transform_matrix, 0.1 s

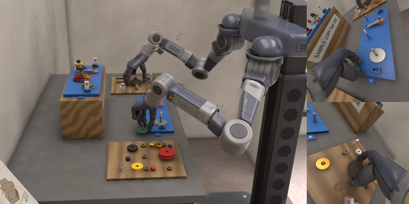R 506 -349 16, 0 0 -100, 91 42 0, 77, tips 15 1 125, 23 92 126, 6 92 126, -10 40 66, -21 39 60. L 488 143 16, 0 0 -100, -53 85 0, 22, tips 16 -28 124, 24 -65 125, 6 -65 125, -10 -40 66, -21 -39 60. Base. Camera 587 1461 693, -9 -91 -40, -100 9 2
right matrix: -0.421 0.907 0.004 0.506 0.907 0.421 -0.002 -0.349 -0.003 0.003 -1.000 0.016; gripper: 0.077; thumb: 0.015 0.001 0.125; index: 0.023 0.092 0.126; middle: 0.006 0.092 0.126; ring: -0.010 0.040 0.066; little: -0.021 0.039 0.060
left matrix: -0.849 -0.529 0.002 0.488 -0.529 0.849 -0.001 0.143 -0.001 -0.002 -1.000 0.016; gripper: 0.022; thumb: 0.016 -0.028 0.124; index: 0.024 -0.065 0.125; middle: 0.006 -0.065 0.125; ring: -0.010 -0.040 0.066; little: -0.021 -0.039 0.060
base: 0.000 0.000 0.000

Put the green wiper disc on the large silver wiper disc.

right matrix: -0.421 0.907 0.004 0.506 0.907 0.421 -0.001 -0.349 -0.003 0.003 -1.000 0.016; thumb: 0.015 0.000 0.125; index: 0.023 0.093 0.126; ring: -0.010 0.040 0.067
left matrix: -0.849 -0.529 0.003 0.489 -0.529 0.849 0.000 0.143 -0.002 -0.002 -1.000 0.016; gripper: 0.029; thumb: 0.014 -0.023 0.125; index: 0.024 -0.070 0.125; middle: 0.006 -0.070 0.125; little: -0.021 -0.040 0.060
